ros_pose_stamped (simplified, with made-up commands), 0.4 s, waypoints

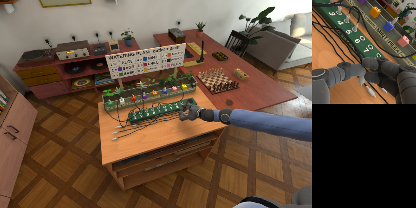R 790 -304 113, 71 37 -60, 68 -61 42, 0, tips 0 -12 159, 15 5 160, -15 12 161. Base. Camera 134 -21 920, 68 -9 -73, -14 -99 0
pose: {position: {x: 0.7899, y: -0.3041, z: 0.1128}, orientation: {x: 0.779, y: 0.443, z: 0.444, w: 0.016}}
gripper: {position: 0.0000}
thumb: {thumb_x: 0.0000, thumb_y: -0.0120, thumb_z: 0.1587}
index: {index_x: 0.0152, index_y: 0.0054, index_z: 0.1596}
middle: {middle_x: -0.0152, middle_y: 0.0115, middle_z: 0.1607}
base: {forward: 0.0000, left: 0.0000, turn_left: 0.000}

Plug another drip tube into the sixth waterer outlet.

pose: {position: {x: 0.8387, y: -0.2451, z: 0.1117}, orientation: {x: 0.764, y: 0.339, z: 0.547, w: -0.049}}
thumb: {thumb_x: 0.0000, thumb_y: 0.0031, thumb_z: 0.1488}
index: {index_x: 0.0152, index_y: -0.0059, index_z: 0.1525}
middle: {middle_x: -0.0152, middle_y: -0.0036, middle_z: 0.1529}
base: {forward: 0.0007, left: 0.0006, turn_left: 0.000}
